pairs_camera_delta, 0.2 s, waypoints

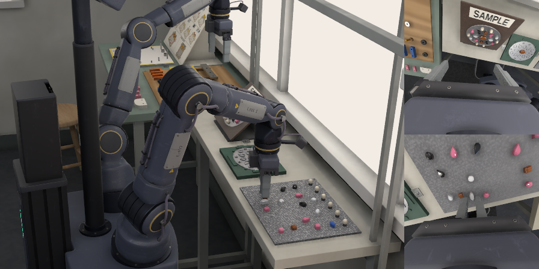R 167 150 1665, -1 91 41, 6 41 -91, 17. L 55 -269 2059, -1 91 41, 37 38 -85, 110. Base. Camera 857, 1 -91 -41

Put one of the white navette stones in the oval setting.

R: position x=+0 y=+1 z=+0 rotation rx=-0.3 ry=+0.3 rz=+0.1 | L: position x=-1 y=+0 z=+0 rotation rx=+0.0 ry=+0.0 rz=-0.1 | base forward=+1 left=+0 turn_left=+0.0
